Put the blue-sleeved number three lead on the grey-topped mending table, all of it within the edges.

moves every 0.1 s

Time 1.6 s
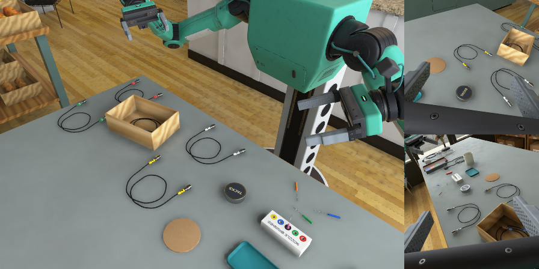C540 R460587479536525410407510466110e469635592 L552593370408538513514500599110e662643375

R501499501500500500496 L501499501
R501502498502501500500
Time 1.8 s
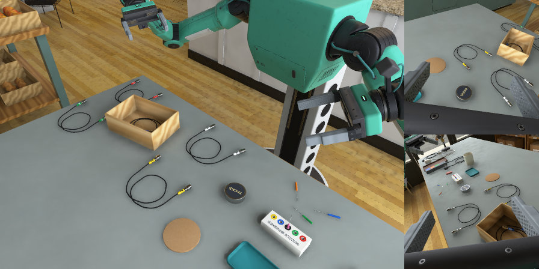C540 R460587479536525410407510466106e469635592 L552593370408538513514500599110e662643375

R501506494504503501492
R502511489507506502500
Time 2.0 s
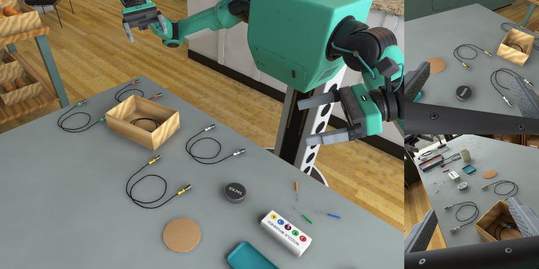C540 R460588478534528410406511468098e468634592 L552593370408538513514500599110e662643375

R502516486511508502490
R502520483513509502500
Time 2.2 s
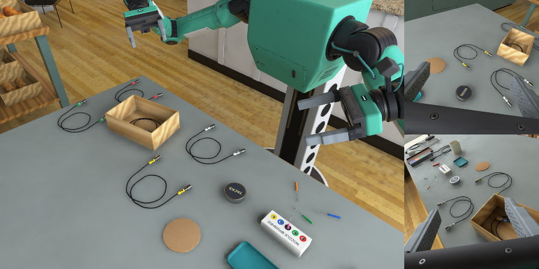C540 R460593473526538411404512477088e466630593 L552593370408538513514500599110e662643375

R502521482513510502491
R502521482513511502500
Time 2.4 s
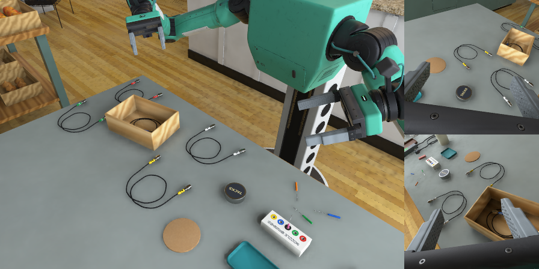C540 R460598469519547414402513486079e464627591 L552593370408538513514500599110e662643375

R502521482514511503491
R502521482514510503500
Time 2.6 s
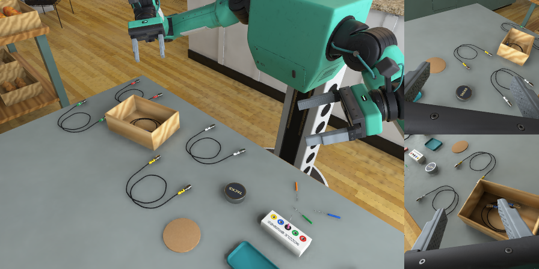C540 R460603465511557418401512495070e461625587 L552593370408538513514500599110e662642375

R502521482514510502490
R502521482514510502500
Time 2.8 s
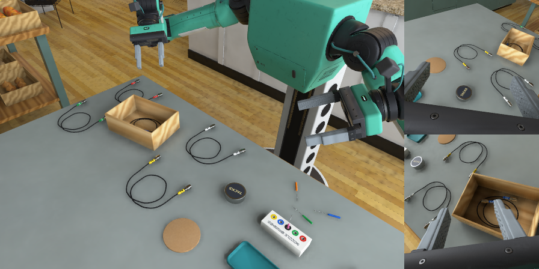C540 R461607461506563423401512502060e458624581 L552593370408538513514500599110e662642375

R503521482514510503491
R503520483514510503500
